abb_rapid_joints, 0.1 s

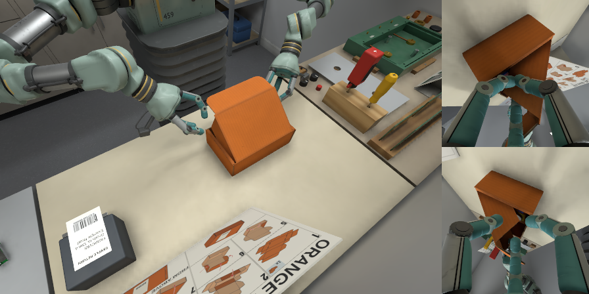R joints 78 62 -81 130 -119 59 73, 456 -149 132, 36 57 -74, -91 38 -15, 39, tips 0 -30 147, 23 13 147, -23 14 146. L joints 67 56 -78 126 -132 50 74, 488 106 101, 43 -63 -64, 90 33 28, 4, tips 0 6 146, 3 -5 146, -17 -8 148. Torso joints 361. Base. Camera 800 -301 578, -46 30 -84, 55 84 1
T_ROB_R: MoveAbsJ [78.0,62.3,-80.8,130.0,-119.5,59.4,73.0], vmax, fine, tool0;
T_ROB_R: g_MoveTo 39.2;
T_ROB_R: Set_thumb [0.0,-30.0,146.6];
T_ROB_R: Set_index [22.6,13.2,146.6];
T_ROB_R: Set_middle [-22.9,13.5,146.3];
T_ROB_L: MoveAbsJ [67.4,56.3,-78.2,125.8,-131.6,49.7,73.8], vmax, fine, tool0;
T_ROB_L: g_MoveTo 3.9;
T_ROB_L: Set_thumb [0.0,5.8,146.0];
T_ROB_L: Set_index [3.3,-4.7,146.1];
T_ROB_L: Set_middle [-16.6,-7.6,148.1];
Set_torso [361.1];
Set_base [0.0,0.0,0.0];

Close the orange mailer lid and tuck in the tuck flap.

T_ROB_R: MoveAbsJ [94.0,50.7,-83.8,119.3,-108.8,85.6,77.2], vmax, fine, tool0;
T_ROB_R: g_MoveTo 47.6;
T_ROB_R: Set_thumb [0.0,-32.6,146.5];
T_ROB_R: Set_index [28.1,16.2,146.5];
T_ROB_R: Set_middle [-28.5,16.5,146.3];
T_ROB_L: MoveAbsJ [67.2,56.2,-78.2,125.5,-131.1,49.3,73.3], vmax, fine, tool0;
T_ROB_L: g_MoveTo 0.0;
T_ROB_L: Set_thumb [0.0,-1.6,142.1];
T_ROB_L: Set_index [-6.8,3.4,139.1];
T_ROB_L: Set_middle [-0.9,-0.9,140.2];
